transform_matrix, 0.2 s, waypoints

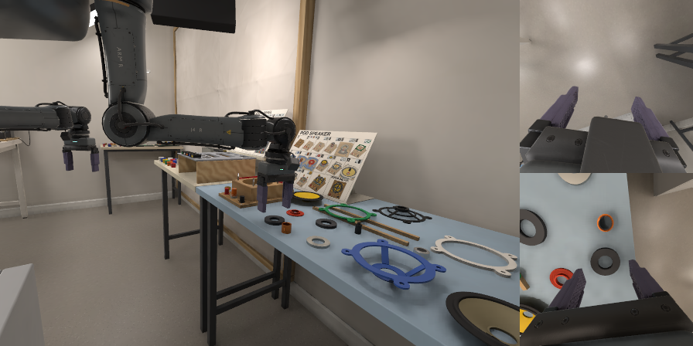R 131 -587 849, 1 1 -100, -54 84 0, 74. L 428 179 874, 0 0 -100, 0 -100 0, 94. Camera -510 -545 1055, 98 0 -18, 1 -100 4
right matrix: -0.839 -0.544 0.006 0.131 -0.544 0.839 0.007 -0.587 -0.009 0.003 -1.000 0.849; gripper: 0.074
left matrix: 1.000 0.000 0.000 0.428 0.000 -1.000 -0.001 0.179 0.000 0.001 -1.000 0.874; gripper: 0.094

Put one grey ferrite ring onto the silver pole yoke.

right matrix: -0.839 -0.544 0.004 0.130 -0.544 0.839 0.005 -0.588 -0.006 0.002 -1.000 0.844
left matrix: 1.000 0.000 0.000 0.428 0.000 -1.000 0.000 0.179 0.000 0.000 -1.000 0.874
